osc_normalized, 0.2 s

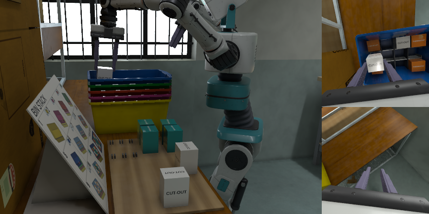R 425 -328 1208, 45 9 -89, -20 -96 -20, 38. L 507 365 1155, 9 5 -99, -83 -55 -10, 59. Base. Camera -95 1447 1330, 30 -91 -27, -95 -32 2

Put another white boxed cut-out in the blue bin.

[0.000, 0.000, 0.000, 0.000, 0.000, 0.000, 0.41, 0.008, 0.004, -0.102, 0.000, 0.000, 0.000, 0.16, 0.000, 0.000, 0.000]
